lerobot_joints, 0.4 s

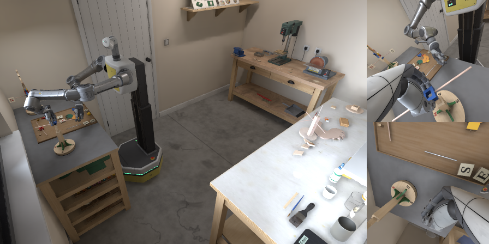R joints 50 38 -77 126 28 -51 -145, 526 98 1020, 37 92 -10, 1 -11 -99, 0, tips 18 45 133, 26 56 135, 7 53 135, -11 45 65. L joints 89 44 -78 63 128 -90 -76, 698 190 1120, -7 18 -98, 42 90 13, 29, tips 15 -29 134, 26 -75 135, 7 -75 135, -11 -47 60. Torso joints 822. Base. Camera 751 1804 2081, -50 -63 -59, -78 62 0
{"right_j1.pos": 50.4, "right_j2.pos": 38.3, "right_j3.pos": -76.9, "right_j4.pos": 126.2, "right_j5.pos": 28.4, "right_j6.pos": -50.9, "right_j7.pos": -145.0, "right_grip.pos": 0, "right_thumb_x.pos": 17.6, "right_thumb_y.pos": 44.6, "right_thumb_z.pos": 133.4, "right_index_x.pos": 25.8, "right_index_y.pos": 55.6, "right_index_z.pos": 135.3, "right_middle_x.pos": 6.8, "right_middle_y.pos": 53.0, "right_middle_z.pos": 135.0, "right_ring_x.pos": -10.9, "right_ring_y.pos": 45.1, "right_ring_z.pos": 65.2, "left_j1.pos": 88.5, "left_j2.pos": 43.7, "left_j3.pos": -78.1, "left_j4.pos": 62.6, "left_j5.pos": 127.7, "left_j6.pos": -89.5, "left_j7.pos": -75.8, "left_grip.pos": 28, "left_thumb_x.pos": 15.1, "left_thumb_y.pos": -29.4, "left_thumb_z.pos": 134.2, "left_index_x.pos": 25.6, "left_index_y.pos": -74.6, "left_index_z.pos": 135.5, "left_middle_x.pos": 6.6, "left_middle_y.pos": -74.6, "left_middle_z.pos": 134.9, "left_ring_x.pos": -10.6, "left_ring_y.pos": -46.5, "left_ring_z.pos": 60.3, "t1.pos": 821.6, "forward.pos": 0.0, "left.pos": 0.0, "turn_left.pos": 0.0}

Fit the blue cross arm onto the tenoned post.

{"right_j1.pos": 50.4, "right_j2.pos": 38.3, "right_j3.pos": -76.9, "right_j4.pos": 126.1, "right_j5.pos": 28.4, "right_j6.pos": -50.9, "right_j7.pos": -145.0, "right_grip.pos": 0, "right_thumb_x.pos": 17.6, "right_thumb_y.pos": 46.5, "right_thumb_z.pos": 133.2, "right_index_x.pos": 25.0, "right_index_y.pos": 54.2, "right_index_z.pos": 135.0, "right_middle_x.pos": 6.9, "right_middle_y.pos": 53.1, "right_middle_z.pos": 134.8, "right_ring_x.pos": -10.8, "right_ring_y.pos": 45.0, "right_ring_z.pos": 65.2, "left_j1.pos": 87.9, "left_j2.pos": 43.5, "left_j3.pos": -78.0, "left_j4.pos": 62.5, "left_j5.pos": 127.5, "left_j6.pos": -89.3, "left_j7.pos": -76.0, "left_grip.pos": 13, "left_thumb_x.pos": 16.1, "left_thumb_y.pos": -46.5, "left_thumb_z.pos": 129.9, "left_index_x.pos": 24.6, "left_index_y.pos": -65.8, "left_index_z.pos": 133.4, "left_middle_x.pos": 6.3, "left_middle_y.pos": -66.7, "left_middle_z.pos": 132.1, "left_ring_x.pos": -10.6, "left_ring_y.pos": -46.6, "left_ring_z.pos": 60.3, "t1.pos": 821.7, "forward.pos": 0.0, "left.pos": 0.1, "turn_left.pos": 0.0}
